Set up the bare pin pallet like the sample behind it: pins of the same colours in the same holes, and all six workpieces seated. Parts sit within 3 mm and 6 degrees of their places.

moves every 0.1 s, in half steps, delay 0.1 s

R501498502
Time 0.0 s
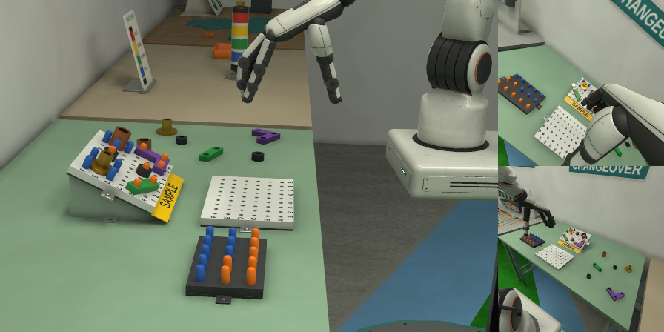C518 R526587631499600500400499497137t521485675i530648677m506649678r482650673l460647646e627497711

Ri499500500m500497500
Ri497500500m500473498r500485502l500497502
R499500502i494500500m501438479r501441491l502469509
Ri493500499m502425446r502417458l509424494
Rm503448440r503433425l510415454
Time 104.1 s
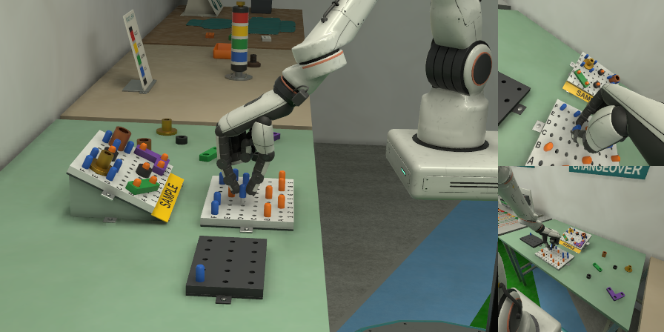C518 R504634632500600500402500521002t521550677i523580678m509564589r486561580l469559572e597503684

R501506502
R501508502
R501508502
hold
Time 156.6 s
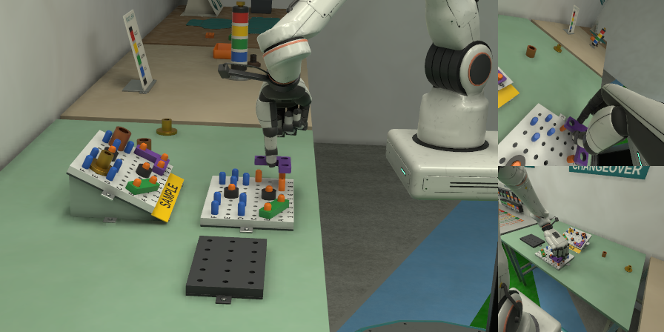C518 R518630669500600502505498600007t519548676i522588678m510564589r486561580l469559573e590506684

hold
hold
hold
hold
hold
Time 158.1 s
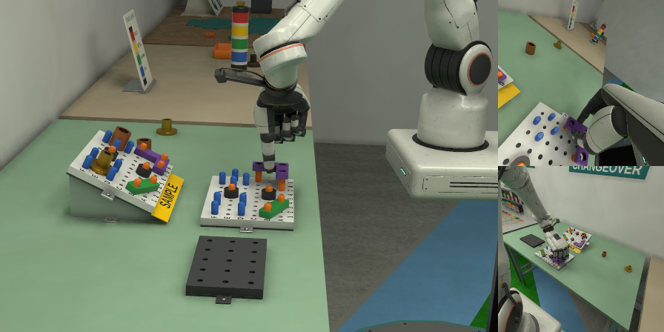C518 R518633669500600500508500600007t519548676i522588678m510564589r486561580l469559573e588507683

R501510502
R501510502
R502506501
hold
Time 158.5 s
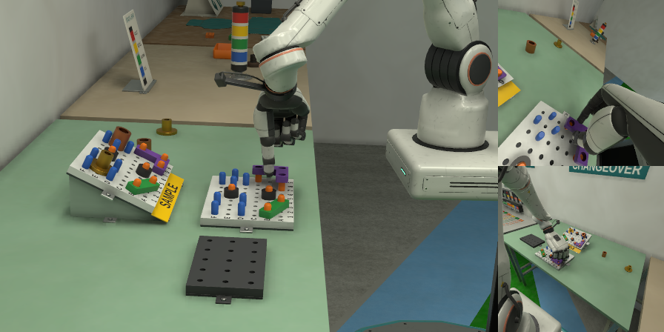C518 R518635669500600500508500600007t519548676i522588678m510564589r486561580l469559573e587507682

hold
R501498502
R501500502
R501504502
R501510502
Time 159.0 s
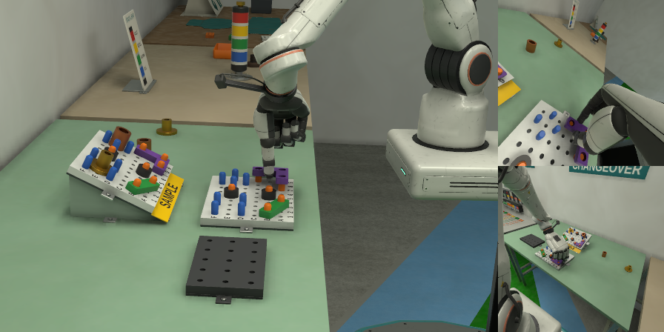C518 R518636669500600500508500600007t519548676i522588678m510564589r486561580l469559573e587508682

R501512502
R501512502t503522493i504478493
R501510502t501507498i501492498
Rt500499500i500501500
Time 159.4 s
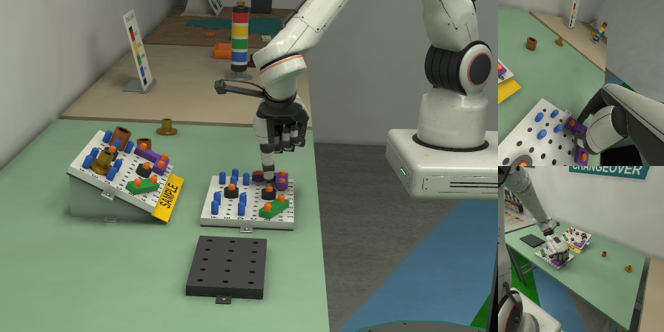C518 R517639669500600500508500600008t519548676i522589678m510564589r486561580l469559573e586508681

R501500502t500499500
Rt500499500i500502500
Rt500498500i500502500
R502496501t500496500i500504500
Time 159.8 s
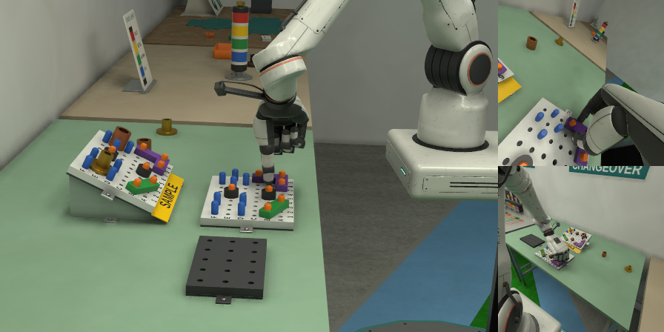C518 R517639669500600500508500600012t519545677i522591678m510564589r486561580l469559573e586509681

R502480501
R498462506t501496500i500501500m500498507r500498505l500500503
R486446525t502498500m499499508l501497507
R473442548500498500500m499499508r500496506l500498504
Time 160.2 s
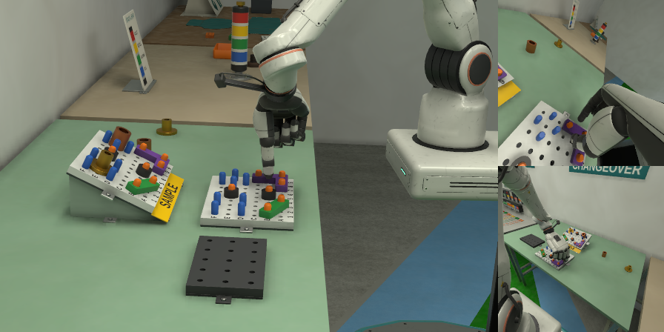C518 R516632671500600500508500600017t520540677i522594678m509562594r486559584l469558576e588507684

R458458573t501499500r500498508l501498507
R449482589500498500500m500500503l501499506
R444494596m500500503r500501505l501498504
R445498594502498501500m500500503r500500503l500500502
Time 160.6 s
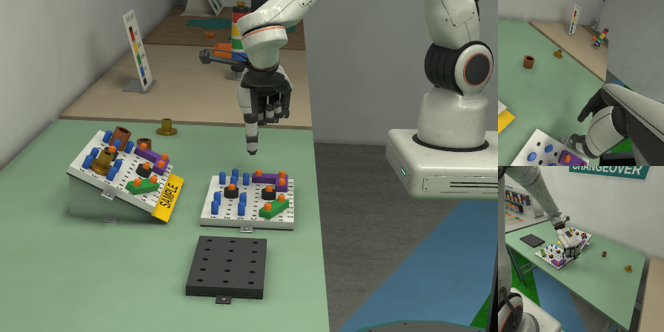C518 R506626689501600499507501600018t521539677i522594678m509562599r486557592l470556583e588505691

R445500594m500500503r500500502l500500501
R445500594502498501500m500500503
R444500596501496502500m500500503
R444500596m500500503
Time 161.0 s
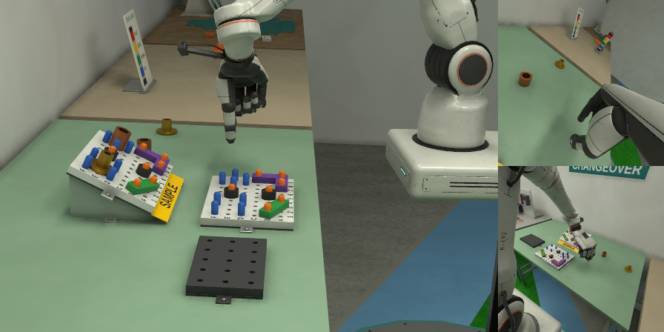C518 R495627706501600499505501600018t521539677i522594678m509561602r486557594l469556584e583506695

R444500596501498502500m500501503
R442498596501498502500
R443500594503496503500
R446500592
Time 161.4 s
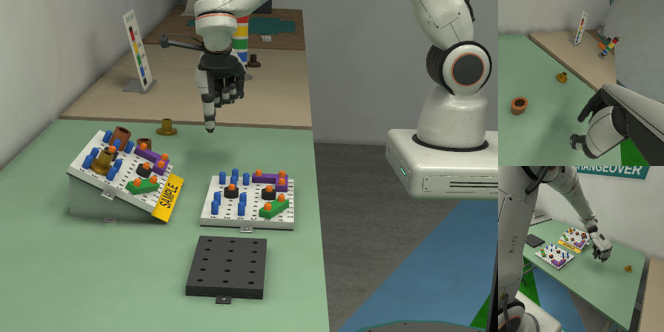C518 R483626727501600499503501600018t521539677i522594678m509562605r486557594l469556584e577509702

R446500592501498502500
R442498596501498502500
R443500594
R446500592501498502500
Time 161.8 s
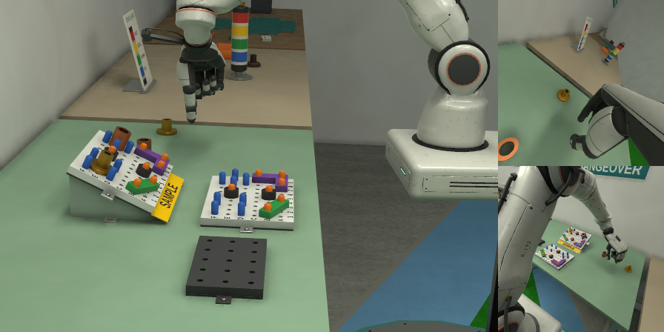C518 R469627750501600499501501600018t521539677i522594678m509562605r486557594l469556584e566517710

R446502592501496502500
R443504594
R451510581
R459518567503498503500
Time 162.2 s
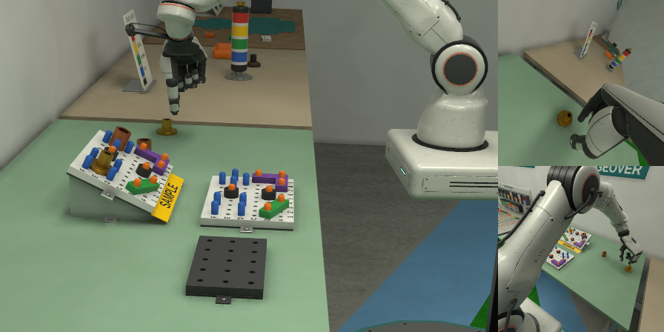C518 R458628769501600499500501600018t521539677i522594678m509562605r486557594l469556584e557526719

R472526544
R486530519501498502500
R496520505
hold
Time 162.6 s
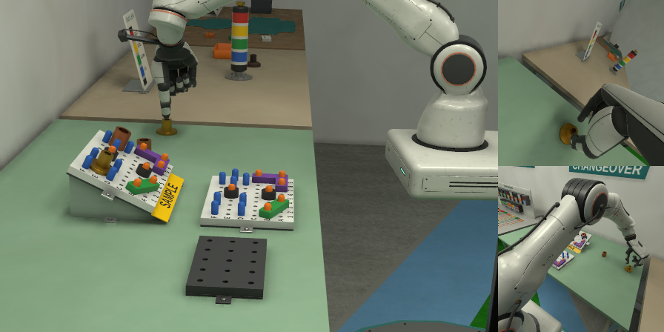C518 R454633776501600499498501600018t521539677i522594678m509562605r486557594l469556584e553532722

hold
hold
hold
R501500496
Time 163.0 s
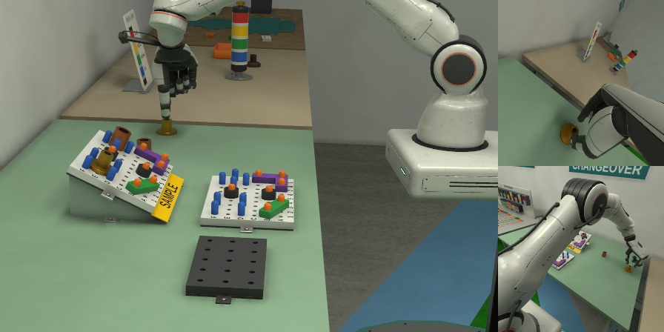C518 R454633776501600500498500600018t521539677i522594678m509562605r486557594l469556584e554531722

hold
R503498497
hold
hold
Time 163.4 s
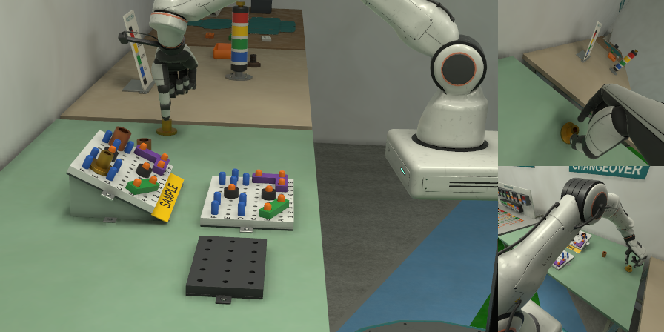C518 R454633775500600500498500600018t521539677i522594678m509562605r486557594l469556584e554531721

hold
R503518503
R503536503t500503500i499498500
R503538503t501505500i500495500
R502520501
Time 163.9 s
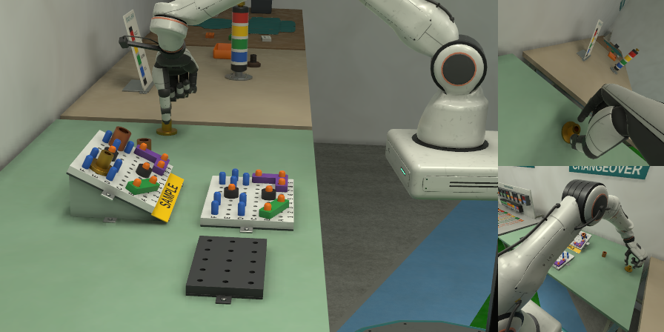C518 R454639776501600500498500600016t521541677i521593678m509562605r486557594l469556584e552533722

Rt500504500i500495500
R502502499t500499500i500495500
Ri500495500
Rt500509498i501492498m500500498r500500498l501500499
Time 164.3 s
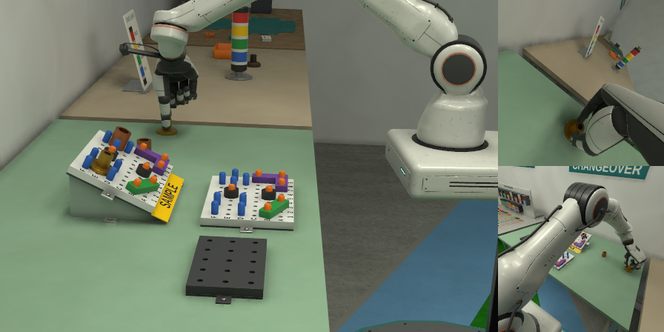C518 R454640776500600500498500600011t521543677i522588679m509562605r486557594l469556584e552534722

Rt502520495i503485495m500499495r500500496l501501496
R502494501t503527491i504478491r500500496
R502478499m500500495r500500496l501501496
R504456493t503526492i504477492m500500495r500500496l501501497
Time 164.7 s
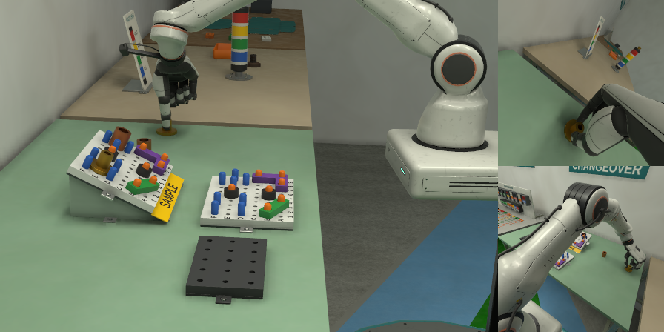C518 R454640776501600500498500600008t521545676i523586678m509562601r486557590l470556581e552534722

R510436467i504476491r500500496l501501497
R520428439t503524492m500500496r500501496l500501497
R528444412m500500496r500501496l500500497
R532468399m500500496r500501496l500501497
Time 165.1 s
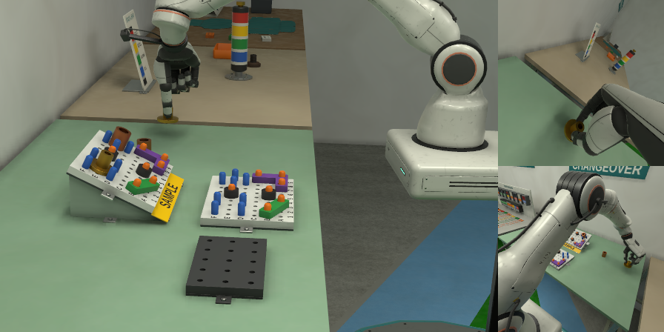C518 R457627767500600500498500600007t521546676i523587678m509562595r486557585l470558576e559524716

R534488391m500500496r499501497l500501497
R535492389
R535494389t504524492m500501497r499502498l500501498
R533494389
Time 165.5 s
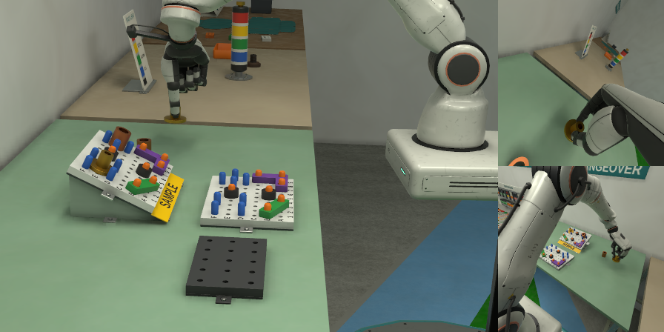C518 R463625746500600501498499600007t521546676i523586678m509562591r486558581l469559573e564519709

R535496389
R534494393m500501500r500502499
R534494391
R535494389
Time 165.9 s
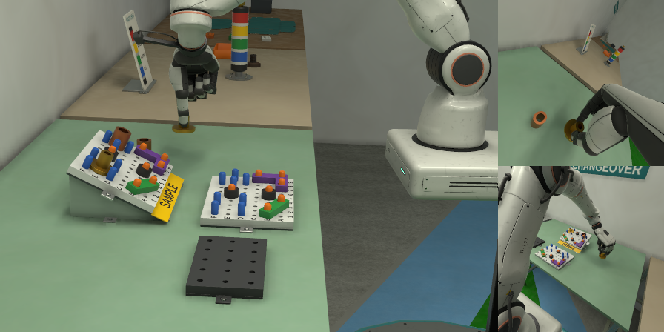C518 R470624723500600501498499600008t521546676i523587678m509563589r486560580l469560572e568515700

R534496393
R534494393
R534494391
R534494391
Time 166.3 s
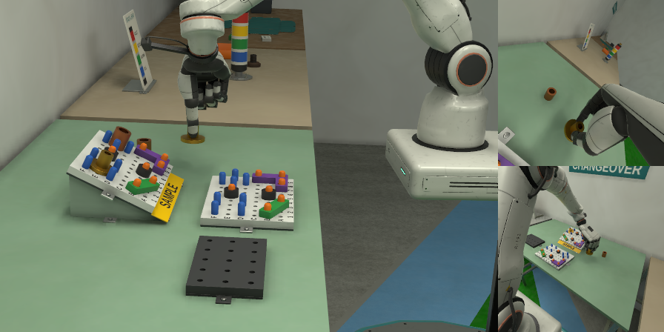C518 R478624696500600501498499600008t521546676i523587678m509564589r486561579l469560572e573514689

R532496391
R532496391
R532494393
R534494393
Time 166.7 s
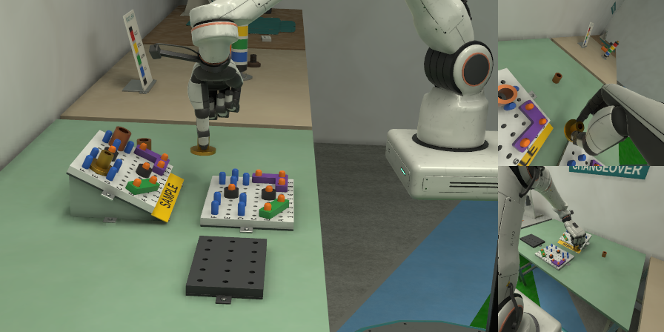C518 R485623672500600501498499600008t521546676i523586678m509564589r486561579l469560572e574516680

R534496393
R534494391
R532496393t505524492
R532498393498500499500
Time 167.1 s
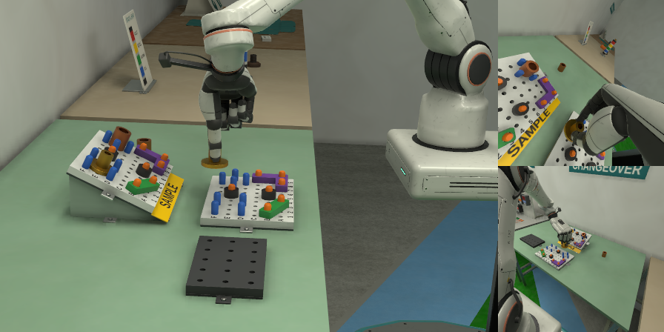C518 R492622648500600501498499600008t521546676i523586678m509564589r486561579l469560572e575520670

R531506403
R526514420
R515524448
R507528475
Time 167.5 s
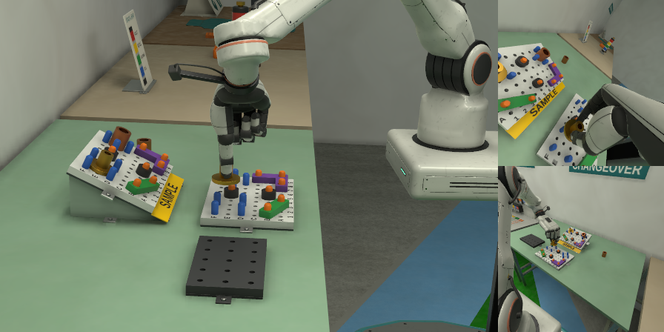C518 R497625628500600501499499600008t522546676i523586678m509564589r486561579l469560572e574526661

R502518492
R502504501
hold
hold
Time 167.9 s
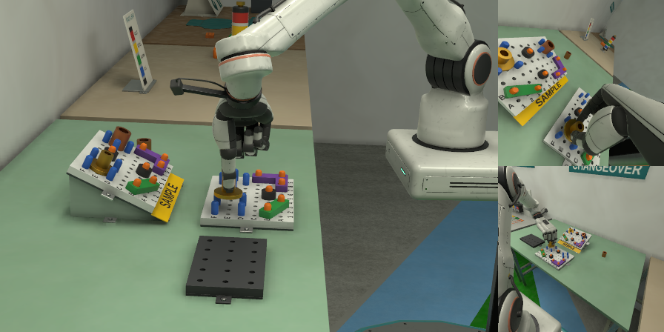C518 R498628626500600500498500600008t523546676i523586678m509564589r486561579l469560572e574527660

hold
hold
R501496504
hold
hold
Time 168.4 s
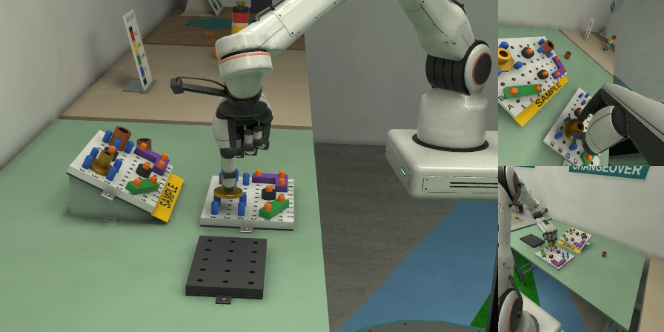C518 R498628627500600500498500600008t523546676i523586678m509564589r486561579l469560572e574527660

hold
R503500503
R503502503
R503504503
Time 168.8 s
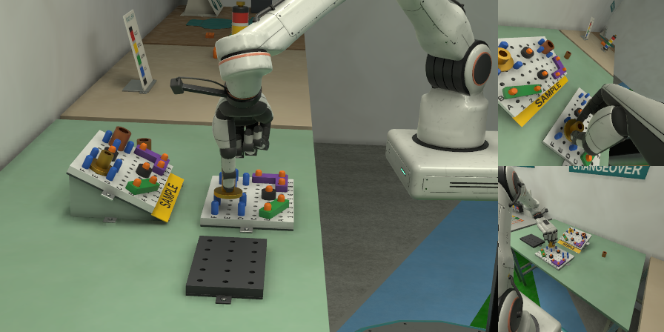C518 R498629627500600500498500600008t523546676i523586678m509564589r486561579l469560572e574527660

R504508501
R504510501
R502510501
R501504502
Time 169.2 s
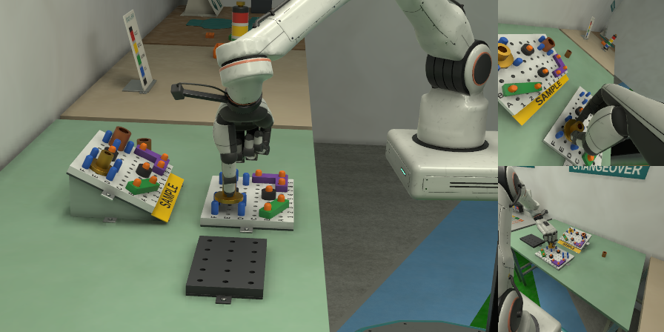C518 R498631627500600500498500600008t523546676i523586678m509564589r486561579l469560572e574528660

hold
hold
hold
R501502502
R501508502
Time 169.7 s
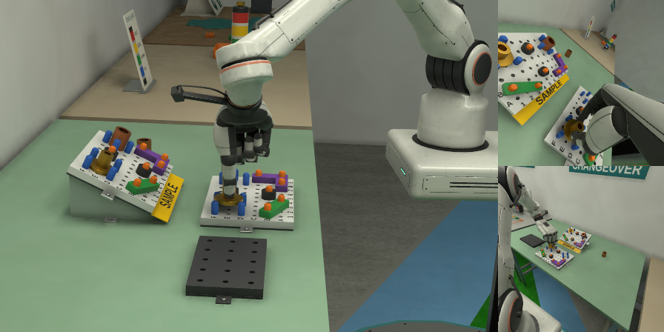C518 R498632627500600500498500600008t523546676i523586678m509564589r486561579l469560572e573528660

R501514502
R502514501t503519495i502482494
R502510501t501506498i500494498
R501504502t500499500i500501500
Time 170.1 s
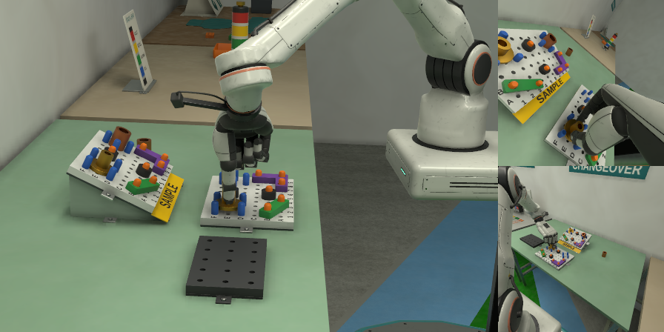C518 R498635627500600500498500600008t523546677i523587678m509564589r486561579l469560572e572529659

R501498502t500499500
Rt500499500i500501500
Rt500498500i500502500
R501494502t500496500i500504500m500499502r500499502l500499502
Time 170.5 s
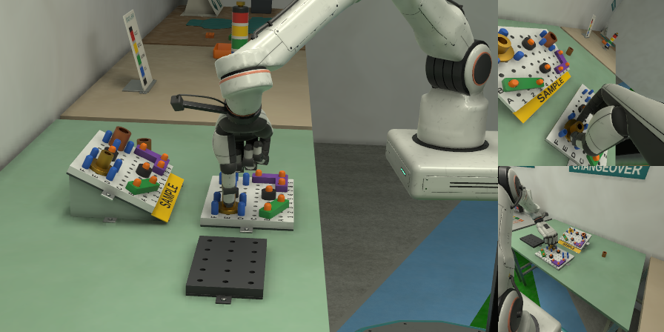C518 R498636627500600500498500600012t522544677i523589678m509564589r486561579l469560572e572529659

R501478502i499504500m500501505
R501456502t499498500i499502500m500500507r500497508l501497507
R500426508500496500500t499494500i499506500m500496508r500498505l501498504
R492408519500494500500t499494500i499506500m499498509r500496506l501498507
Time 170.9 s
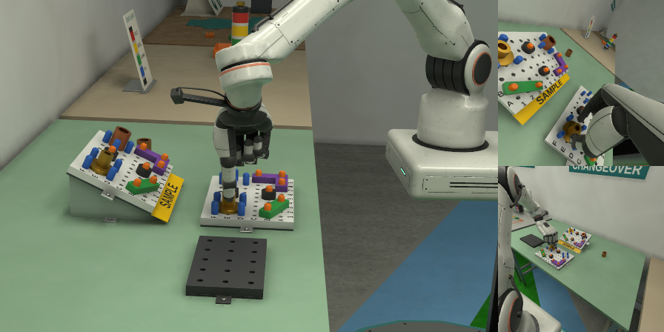C518 R498631627500600500498500600018t522540677i522593678m510564594r486559583l469558575e573528660

R479410544500494500500m499500507r500498505l501499506
R466428567500494500500t500498500m499502505l501499506
R455454589500494500500m500501503r500500503l500500503
R450476598502494501500m500500502r500501502l500500501
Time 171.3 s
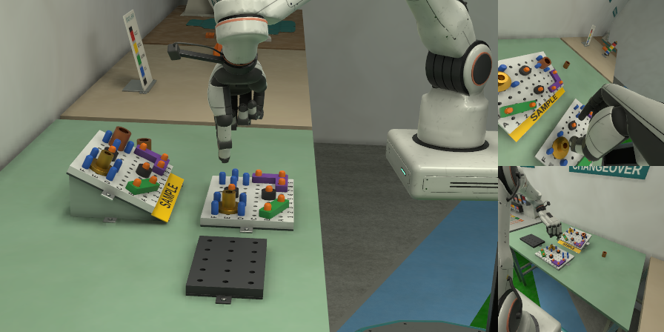C518 R493613635500600499494501600026t521534677i521600678m509562604r486556591l470555583e577520667

R448494599502494501500r500501502
R448498599502492501500
R447498603502492501500
R448498599502494501500
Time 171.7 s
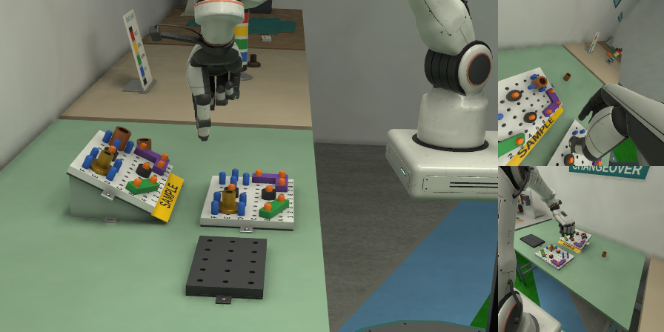C518 R480611659501600499487501599026t521534677i521600678m509562605r486557593l469555584e574516679

R447498601501494502500
R448498599501494502500
R447498601499494502500
R445500602499494502500
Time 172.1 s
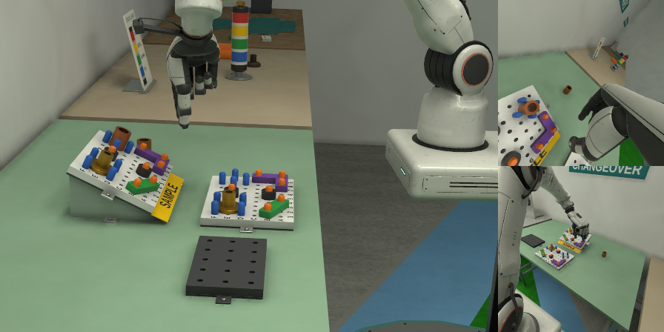C518 R470610678501600500483500599026t521534677i521600678m509562605r486557593l469555584e572516685

R447500601501492502500
R448500599501492502500
R445502601501494502500
R448510597501494502500
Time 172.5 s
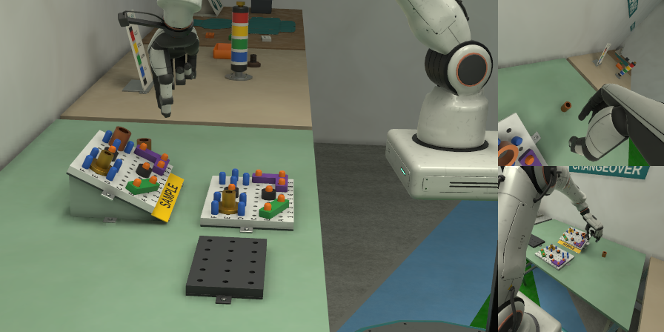C518 R457611702501600499477501597026t521534677i521600678m509562605r486557593l469555584e565519694

R452530592501492502500
R458554579501492502500
R471572554501494502500
R485576529501494504500
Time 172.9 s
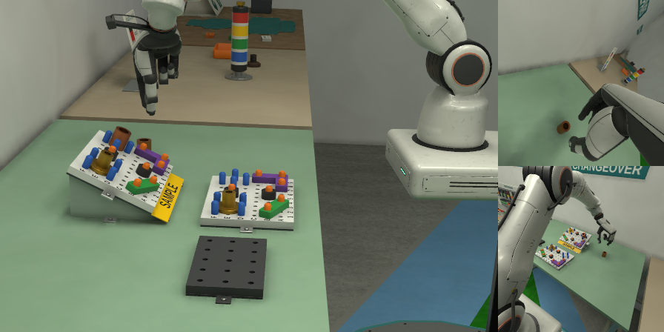C518 R447619721502600500472501596026t521534677i521600678m509562605r486557593l469555585e558525700

R495564511501494504500
R499550504
R500524500
R502508499
